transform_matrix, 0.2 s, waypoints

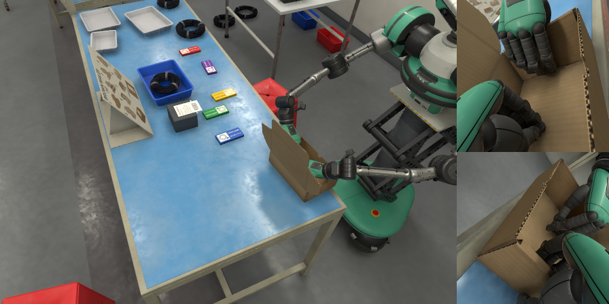R 608 -84 771, 25 2 -97, -14 99 -2, 30, tips 15 26 124, 21 72 125, 4 70 125, -13 69 122, -27 70 109. L 604 51 766, 10 -16 -98, -53 82 -19, 0, tips 14 -48 122, 22 -50 125, 4 -47 123, -13 -51 122, -28 -53 109. Base. Camera 1191 616 1794, -26 -59 -76, -92 39 1
right matrix: -0.959 -0.136 0.248 0.608 -0.135 0.991 0.019 -0.084 -0.248 -0.015 -0.969 0.771; gripper: 0.030; thumb: 0.015 0.026 0.124; index: 0.021 0.072 0.125; middle: 0.004 0.070 0.125; ring: -0.013 0.069 0.122; little: -0.027 0.070 0.109
left matrix: -0.840 -0.534 0.097 0.604 -0.543 0.825 -0.158 0.051 0.004 -0.186 -0.983 0.766; gripper: 0.000; thumb: 0.014 -0.048 0.122; index: 0.022 -0.050 0.125; middle: 0.004 -0.047 0.123; ring: -0.013 -0.051 0.122; little: -0.028 -0.053 0.109
base: 0.000 0.000 0.000

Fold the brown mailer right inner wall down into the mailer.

right matrix: -0.960 -0.136 0.246 0.611 -0.136 0.991 0.020 -0.085 -0.247 -0.015 -0.969 0.769; gripper: 0.008; thumb: 0.017 0.048 0.117; index: 0.021 0.062 0.123; middle: 0.004 0.065 0.123; ring: -0.013 0.067 0.122
left matrix: -0.840 -0.536 0.087 0.603 -0.543 0.828 -0.140 0.054 0.003 -0.165 -0.986 0.749; thumb: 0.020 -0.075 0.105; index: 0.019 -0.032 0.116; middle: 0.005 -0.041 0.120; ring: -0.013 -0.052 0.122
